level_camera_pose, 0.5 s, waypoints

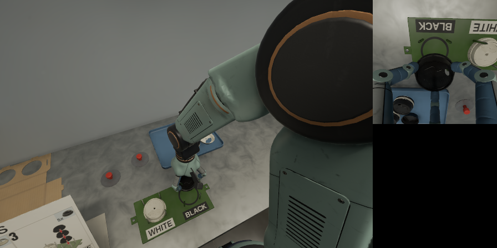R -2 581 292, 0 100 0, -100 0 7, 66, tips 0 -41 146, 36 21 147, -36 21 147. Base. Camera 685, 0 71 70, 100 0 0
R499645323500600500400500507066t500500500i500500500m500500500 B500500500

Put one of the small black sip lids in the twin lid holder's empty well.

R502645318500600499400500509052t500509498i488493497m511494497
